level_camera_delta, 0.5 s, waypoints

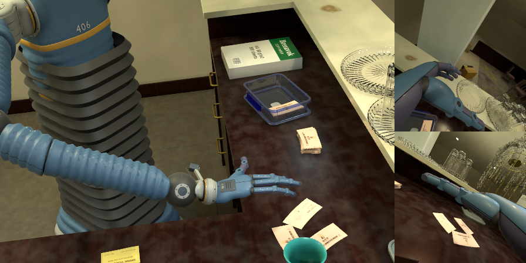R 71 924 1027, 59 78 22, 81 -58 -13, 92, tips 126 40 80, 25 135 133, 5 158 130, -13 136 132. L 204 498 1547, 57 34 -75, -76 -13 -64, 116, tips 15 27 139, 23 -111 142, 6 -111 142, -11 -111 137. Camera 1755, -6 55 83, 99 11 0

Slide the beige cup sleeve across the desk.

R528573499472456512501t500500500i500500500m500499500r500500500 L501500501
